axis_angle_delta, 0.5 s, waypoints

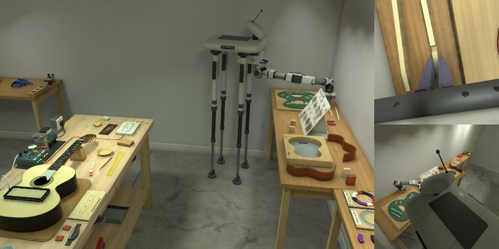R 881 34 22, 10 -41 -91, -97 -24 0, 8. Base. Camera 846 -3214 1256, -35 83 -43, 92 38 -1

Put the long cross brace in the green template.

position: -1.7 0.6 3.7; rotation: 0.22 0.09 0.97 2.1; gripper: 0.0
base: 0.0 0.0 0.0
